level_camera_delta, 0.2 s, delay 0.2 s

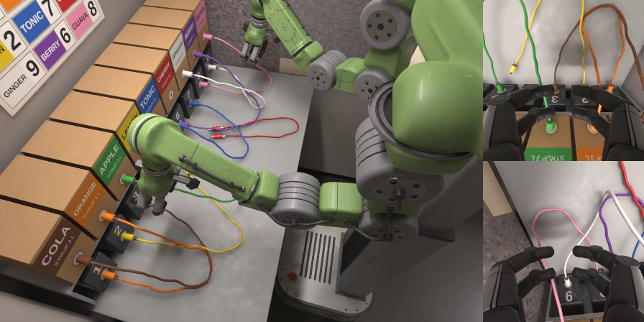R 15 719 954, -13 99 7, -45 0 -89, 24, tips 18 -20 131, 18 20 131, -18 20 131, -18 -20 131. L -229 654 348, -24 97 6, -27 -1 -96, 24, tips 19 20 130, 18 -20 130, -18 -20 130, -18 21 130. Base. Camera 1721, -3 83 56, 100 4 0

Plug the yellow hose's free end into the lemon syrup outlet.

R500500500500500500501i500500500m500500500r500500500 L524490570500518498499t500500500i500500500m500500500r500500500 B500500500
